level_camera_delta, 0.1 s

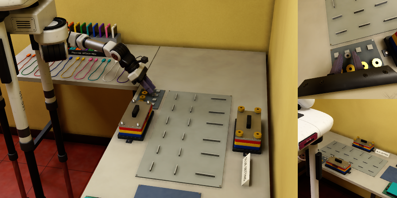R -23 891 1594, 61 78 -16, -26 0 -97, 30. Base. Camera 929, -2 51 86, 100 4 0

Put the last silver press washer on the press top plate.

R500509500498498499500 B500500500
